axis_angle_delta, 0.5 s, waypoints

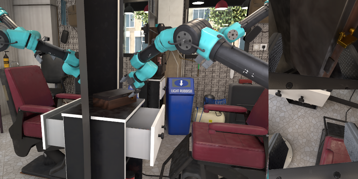R 516 -240 440, 55 26 -79, 64 -75 19, 94. L 867 -18 290, 76 -6 -64, -64 6 -77, 94. Camera 167 924 509, 56 -81 -19, -82 -57 1

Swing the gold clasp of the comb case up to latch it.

left position: -4.7 0.5 -0.1; rotation: -0.99 0.00 0.14 0.2
